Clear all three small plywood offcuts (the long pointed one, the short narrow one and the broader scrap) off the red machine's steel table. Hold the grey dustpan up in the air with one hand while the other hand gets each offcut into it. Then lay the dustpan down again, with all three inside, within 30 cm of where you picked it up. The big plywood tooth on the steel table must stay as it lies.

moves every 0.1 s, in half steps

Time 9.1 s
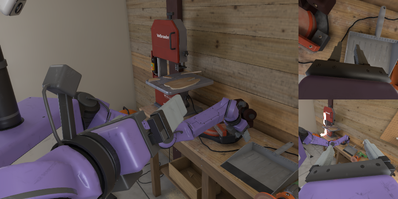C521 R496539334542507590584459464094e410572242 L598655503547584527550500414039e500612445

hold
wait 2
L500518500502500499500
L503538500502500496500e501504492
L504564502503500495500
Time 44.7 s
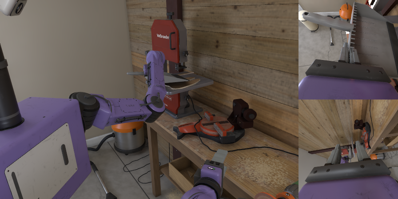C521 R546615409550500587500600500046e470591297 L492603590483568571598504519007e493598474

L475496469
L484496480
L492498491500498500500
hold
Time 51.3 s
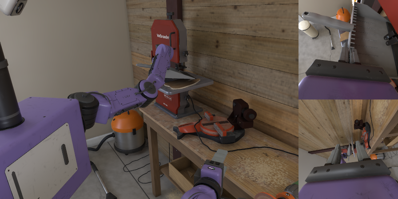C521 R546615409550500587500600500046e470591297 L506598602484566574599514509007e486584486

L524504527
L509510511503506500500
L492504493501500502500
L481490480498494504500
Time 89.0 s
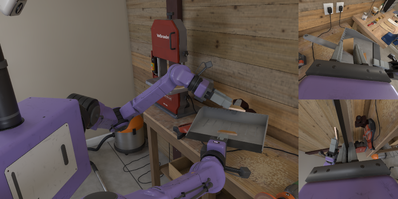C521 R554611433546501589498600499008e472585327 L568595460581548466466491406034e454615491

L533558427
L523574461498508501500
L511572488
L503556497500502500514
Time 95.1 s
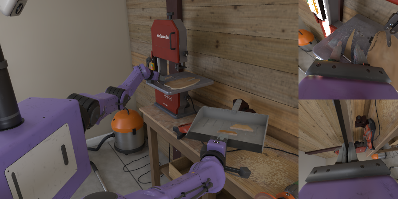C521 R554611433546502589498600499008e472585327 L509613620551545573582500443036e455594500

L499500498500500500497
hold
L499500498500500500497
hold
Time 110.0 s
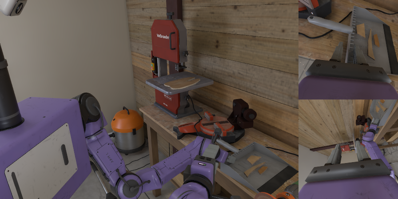C521 R537604400546501589499600500046e466586282 L577668485567560545557498418034e468642417

R499500498 L470394478e489500480
L472398479e496498485
L479416484
L484440490
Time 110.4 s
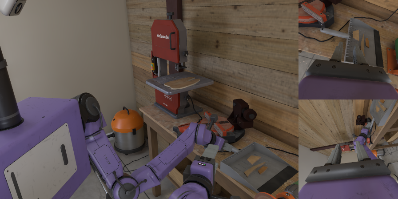C521 R537604400546501589499600500046e466586282 L571650481567559545557498418034e467642414

L492466493
hold
hold
hold
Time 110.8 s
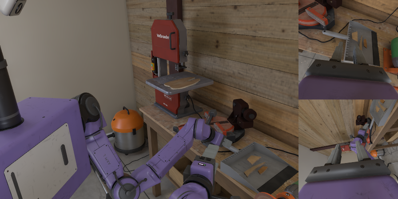C521 R537604399546501589499600500046e466586282 L570646481567560545557498418034e467641413

hold
hold
hold
hold
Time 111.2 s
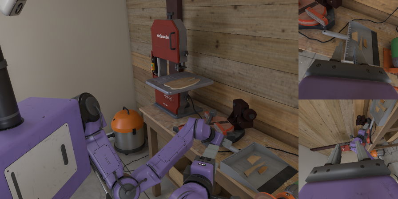C521 R537604399546501589499600500046e466586282 L570646481567560545557498418034e467641413

hold
hold
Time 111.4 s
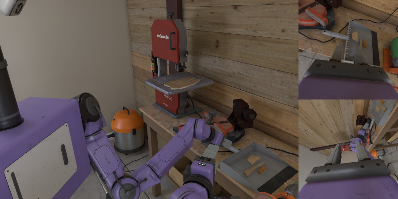C521 R537604400546501589499600500046e466586282 L570646481567560545557498418034e467641413

hold
hold
hold
hold
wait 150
done
